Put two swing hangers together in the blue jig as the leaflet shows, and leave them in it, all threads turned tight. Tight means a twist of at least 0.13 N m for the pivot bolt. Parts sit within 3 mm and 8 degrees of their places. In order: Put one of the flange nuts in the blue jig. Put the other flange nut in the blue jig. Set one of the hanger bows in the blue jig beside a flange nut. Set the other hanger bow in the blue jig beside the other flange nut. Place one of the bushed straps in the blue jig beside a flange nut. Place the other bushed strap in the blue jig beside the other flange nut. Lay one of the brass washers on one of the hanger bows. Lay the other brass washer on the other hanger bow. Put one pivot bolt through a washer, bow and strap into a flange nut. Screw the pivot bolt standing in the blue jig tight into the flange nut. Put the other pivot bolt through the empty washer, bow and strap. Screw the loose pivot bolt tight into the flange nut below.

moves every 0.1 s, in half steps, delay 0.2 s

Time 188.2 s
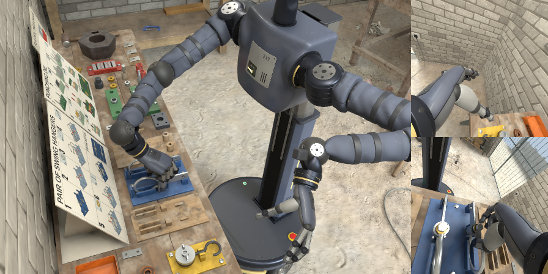C544 R469743455500600500599500486009t517530607i518564608m507544574r490541566l479539560e464695529 L542697372427561469451484586096t515512623i521394624m504394625r487393622l472396602e643656417

R500500500500532500500t500498499i500499499
R497502500500562500500t501501498i500498498m500500499r500500499l500500499
R496502501500592500500t501505497i500496497m500500497r500500497l501500497
R495500504498606501500t501507497i501494497e476536597
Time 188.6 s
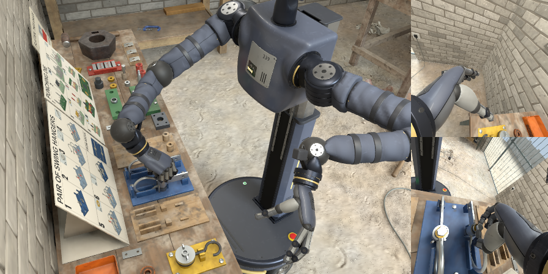C544 R469743455500600500597500474006t517530607i518560608m507544574r490541566l479539560e462697533 L542697372427561469451484586096t515512623i521394624m504394625r487393622l472396602e643656417

R498498504498608501500m500500497r500500497l501501497
R500500503497606500500t501506498i502492497m500500497r500500497l501501497e504542568
R501500502497604500500m500500497r500500497e520552545
R500500503500604500500i501492497m500500497r500500497l500500498
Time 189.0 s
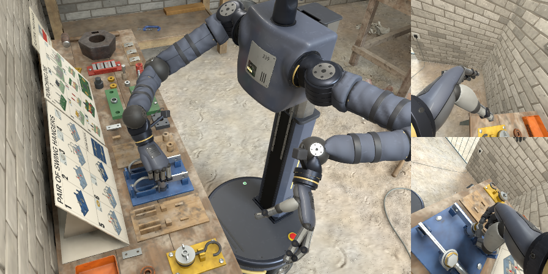C544 R468743455499600501555501417005t518532606i518560607m507544571r490540563l479539557e458704551 L542696373427561469451485586096t515512623i521394624m504394625r487393622l472396602e643656417

R500500503500604500500t501506497m500500497r500500497l500500498
R501500502498606501500
R501500502500604503500m500500497r500501498l500501498
R501498502500574503500e526516465
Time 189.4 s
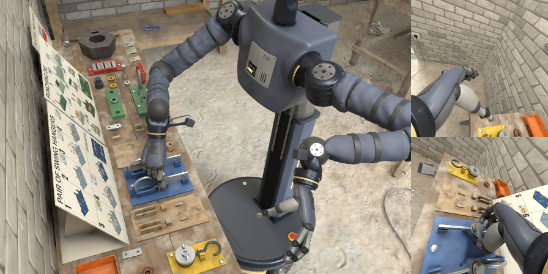C544 R468743456501600501482501402004t518533606i518560608m507544567r490540559l479540553e463713557 L542697372427561469451484586096t515512623i521394624m504394625r487393622l472396602e643656417

hold
R500500500501506502500m500501498r499501499l500501499
R498500501
hold
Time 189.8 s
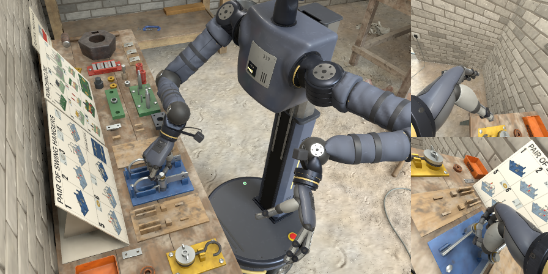C544 R468743456500600500436500423004t518533606i518560608m507544564r491541557l479541552e468717552 L542697372427561469451484586096t515512623i521394624m504394625r487393622l472396602e643656417

Rr500501499
Rt500504498i501495498
R500498500500498500500t500501500i500499500r500499500
R500498500500492500500t500499500i500501500r500499501
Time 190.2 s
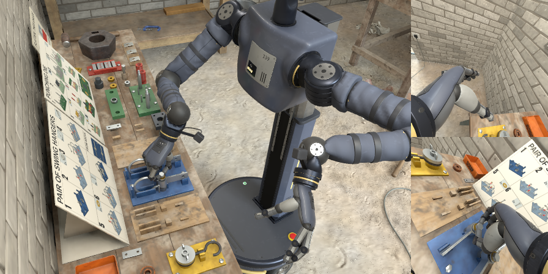C544 R468743456500600500435500424005t518533606i518560608m507545562r490542557l478542551e468717551 L542697372427561469451485586096t515512623i521394624m504394625r487393622l472396602e643656417

R500500500500478500500t500497500i500502500
R500500500500456500500t500496501i500503499
R499500498502424499500t499494501i499506499m500499502r500500501l500499501
R499500498502402499500t499497500m500499506r500500503
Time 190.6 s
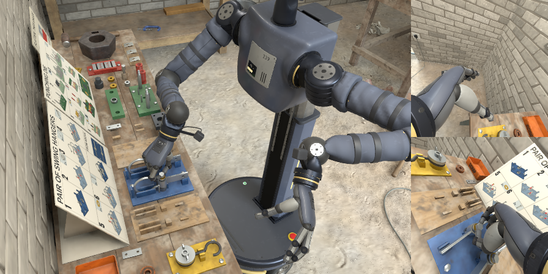C544 R468743456500600500442500419007t518531606i518562608m507545562r490541557l478542551e467717552 L542697372427561469451484586096t515512623i521394624m504394625r487393622l472396602e643656417

R499500498499396498500i500503500m500499508r500499504l500498505
R500500497499398498500m500499507l500499504
R502498499499400498500m499500505r500499505e478454474
R502498499499398498500m499500503r500500504l501499503
